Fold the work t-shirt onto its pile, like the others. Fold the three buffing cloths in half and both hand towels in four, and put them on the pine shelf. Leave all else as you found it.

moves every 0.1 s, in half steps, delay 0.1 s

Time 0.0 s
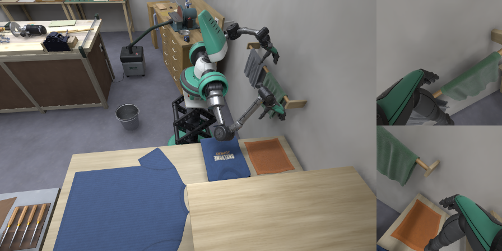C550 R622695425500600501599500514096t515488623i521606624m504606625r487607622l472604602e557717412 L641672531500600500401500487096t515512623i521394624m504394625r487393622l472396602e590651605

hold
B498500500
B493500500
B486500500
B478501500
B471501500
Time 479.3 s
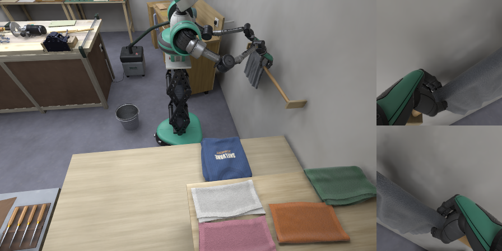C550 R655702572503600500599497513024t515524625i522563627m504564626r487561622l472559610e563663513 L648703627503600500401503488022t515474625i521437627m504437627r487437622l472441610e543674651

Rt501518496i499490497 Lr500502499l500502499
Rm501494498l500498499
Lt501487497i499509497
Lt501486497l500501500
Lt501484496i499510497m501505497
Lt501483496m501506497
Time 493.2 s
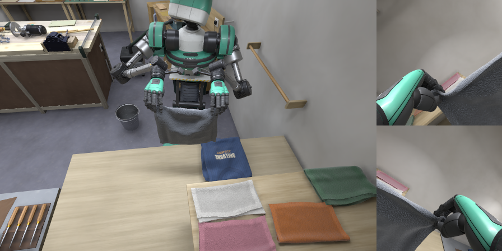C550 R466645387496583444494444418000t514541623i528550625m504554627r488548620l473556609e404658475 L525645382496583444507556582000t510457622i521447626m503443627r487442620l473448608e583677460

B519508424
B518508428
B517507432
B515507436
B514507441
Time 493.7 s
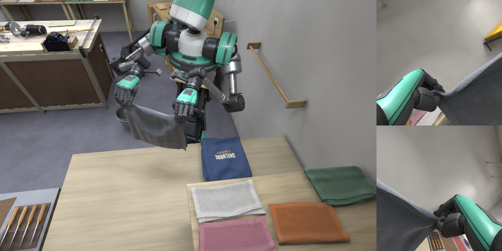C550 R432645393480583447471444423000t514541623i528550625m504554627r488548620l473556609e398658495 L487645372480583447530556577000t510457622i521447626m503443627r487442620l473448608e565677431

B513506447
B511505453
B510505459
B508504466
B507503473
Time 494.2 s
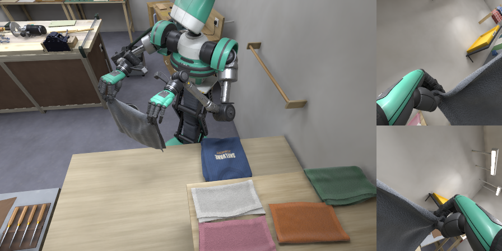C550 R411645403471583452456444430000t514541623i528549625m504554627r488548620l473556609e397658510 L461645372470583452544556570000t510457622i522446626m503443627r487442620l473448608e549677414

B505502480
B503502486
hold
hold
hold
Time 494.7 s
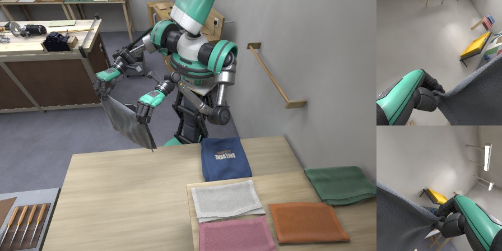C550 R404645408467583454452444433000t513541623i528549625m504555627r488548620l473556609e397658515 L452645373467583454549556567000t511457623i522446626m503443627r487442620l473448608e543677409

hold
hold
hold
R500504500e503512498 L500504500
R501512502e510532493 L501512502e491522508
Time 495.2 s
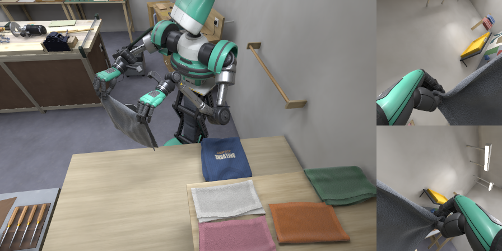C550 R404645408467583454452444433000t513541623i528549625m504555627r488548620l473556609e397658515 L452645373467583454549556567000t511457623i522446626m503443627r487442620l473448608e543677409

R501526502e512552490 L501526502e487540513
R500538500e514564488 L500536500e486550512
R499548498e515570490 L499546498e489556512
R499552498e514570493 L499552498e492558513
R500546500e512562492 L502546499e493552507
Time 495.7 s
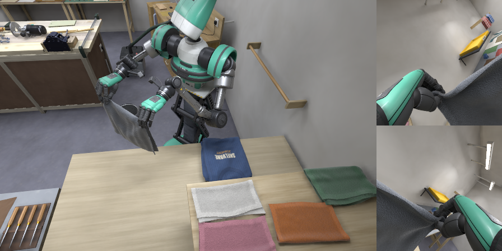C550 R404653408467583454452444433000t513541623i528549625m504555627r488548620l473556609e401672513 L452653373467583454549556567000t510457623i522446626m503443627r487442620l473448608e540687412

R501542502e509560492 L500542500e492550505
R501538502e508554490 L500536500e489546502
R500538500e507552488 L501538502e489546502
R499538498e507554488 L501538502e489548502
R500544500e508558490 L500544500e491550504
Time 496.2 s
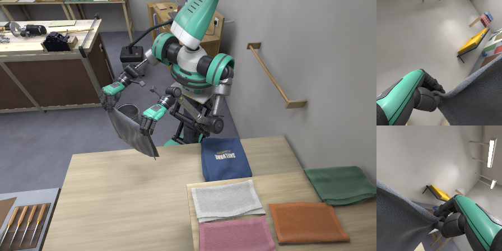C550 R404666407467583454452444433000t513541623i528549625m504555627r488548620l473556609e403688511 L452666373467583454549556567000t510457623i522446626m503443627r487442620l473448608e538702414

R500544500e508556490 L499542498e489550502
R500542500e507556488 L500542500e489550502
R500538500e506556487 L501540502e489548502
R501540502e508558487 L500540500e488550503
R501540502e510558486 L500538500e487548502
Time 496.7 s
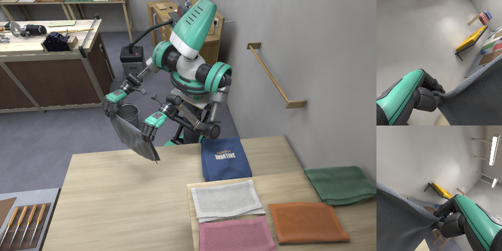C550 R404678407467583454452444433000t513541623i528549625m504555627r488548620l473556609e405704508 L452678373467583454549556567000t510457623i522446626m503443627r487442620l473448608e536716415

R501536502e510556482 L501536502e484548501
R501526502e508552476 L503526501e477544498
R501514502e510540479 L503514501e479530502
Re511520488 Le489514505
hold
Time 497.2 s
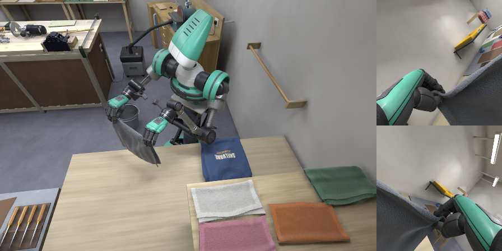C550 R404686408467583454452444433000t513541623i528549625m504555627r488548620l473556609e408719503 L452686373467583454549556567000t510457623i522446626m503443627r487442620l473448608e531728415

hold
hold
hold
hold
hold
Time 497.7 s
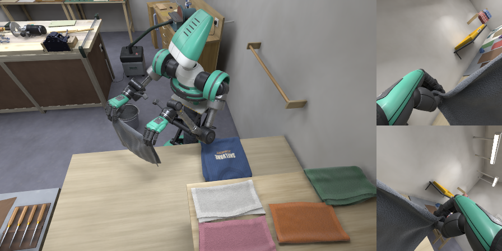C550 R404686408467583454452444433000t513541623i528549625m504555627r488548620l473556609e408719503 L452686373467583454549556567000t510457623i522446626m503443627r487442620l473448608e531728416

hold
hold
hold
hold
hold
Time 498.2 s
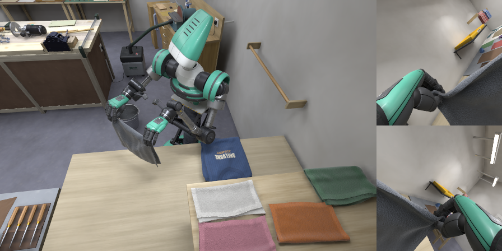C550 R404686408467583454452444433000t513541623i528549625m504555627r488548620l473556609e408719503 L452686373467583454549556567000t510457623i522446626m503443627r487442620l473448608e531728416

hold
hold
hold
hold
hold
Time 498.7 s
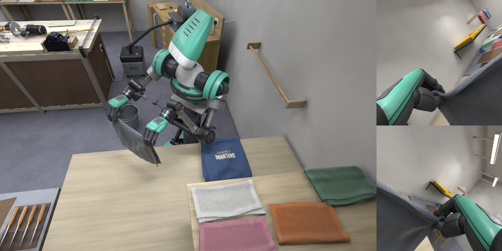C550 R404686408467583454452444433000t513541623i528549625m504555627r488548620l473556609e408719503 L452686373467583454549556567000t510457623i522446626m503443627r487442620l473448608e531728416

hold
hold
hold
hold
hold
R496500491 L497500488500502500500
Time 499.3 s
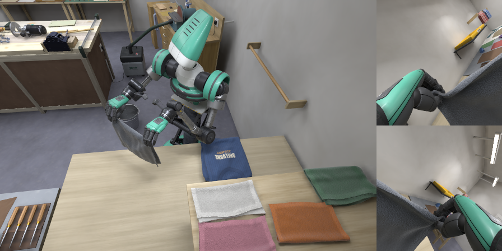C550 R404686408467583454452444433000t513541623i528549625m504555627r488548620l473556609e408719503 L452686373467583454549556567000t510457623i522446626m503443627r487442620l473448608e531728416

R493500478502502499500 L491500475
R491504465502506499500 L485502459502504499500
R489506457502506499500 L482504447502506499500
R486508454502506499500 L479508442502506499500
R485508455500506500500 L479510442500506500500
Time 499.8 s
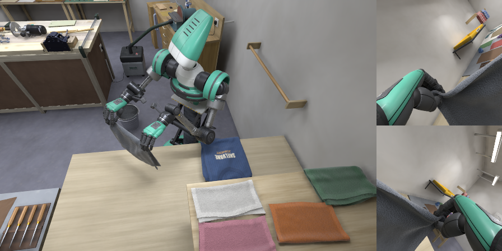C550 R402687401467584456449445434000t513541623i527549625m504555627r488548620l473556609e410718498 L449687365467583456551555566000t511457623i522446626m503443627r487442620l473448608e530726414

R484512458500506500500 L477510446500508500500
R484512458502508499500 L475512447500506500500
R483514459502508499500 L475514447500506500500
R481516460500506500500 L473516448502508499500
R480520463500506500500 L473516451502508499500
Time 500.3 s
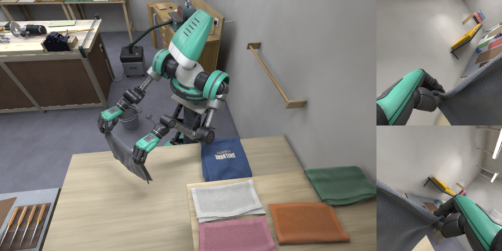C550 R398690389465585460444447436000t513541623i527549625m504555627r488548620l473556609e413715490 L443690350465584459555554563000t511457623i522446626m503443627r487442620l473448608e528722410

R477520465500506500500 L469518453500506500500
R475520466501508497500 L468520454500506500500
R475522469501508497500 L464522456500508500500
R474522472500506500500e493482490 L463522458500508500500e496470479
R471522474500506500500e483476497 L462524460500506500500e497466478
